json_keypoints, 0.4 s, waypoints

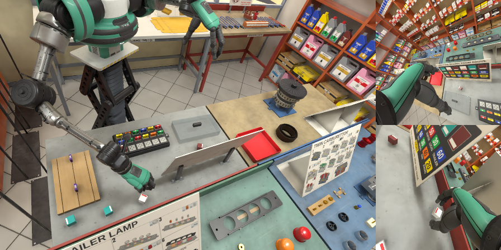R 498 -398 89, -1 0 -100, 95 30 -1, 49, tips 15 15 124, 23 78 125, 6 79 125, -10 40 66, -21 39 59. L 490 -85 555, 0 0 -100, -100 0 0, 96, tips 15 12 123, 21 -106 124, 4 -106 125, -13 -107 122, -28 -104 102. Base. Camera 710 -684 871, -20 64 -74, 86 48 19
{"right": {"points": [498.5, -397.8, 208.5, 465.0, -408.2, 88.7, 530.4, -387.5, 88.3], "thumb": [15.4, 14.8, 124.2], "index": [23.2, 78.3, 125.3], "middle": [5.9, 78.5, 125.0], "ring": [-10.0, 40.1, 65.9], "little": [-21.2, 39.2, 59.1]}, "left": {"points": [490.0, -84.6, 674.7, 431.9, -84.7, 554.7, 547.9, -84.7, 554.6], "thumb": [15.1, 12.0, 123.1], "index": [21.1, -105.7, 124.2], "middle": [4.0, -106.2, 125.3], "ring": [-12.5, -106.9, 121.6], "little": [-28.1, -104.4, 102.2]}, "base": [0.0, 0.0, 0.000]}

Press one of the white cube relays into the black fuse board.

{"right": {"points": [535.7, -419.0, 185.6, 502.2, -426.7, 65.6, 569.5, -413.3, 65.6], "thumb": [15.5, 14.6, 124.1], "middle": [5.9, 79.6, 124.8], "ring": [-10.0, 40.1, 66.1], "little": [-21.5, 39.1, 58.7]}, "left": {"points": [490.1, -84.6, 674.5, 432.0, -84.8, 554.6, 548.0, -84.8, 554.5]}, "base": [0.1, 0.1, 0.000]}
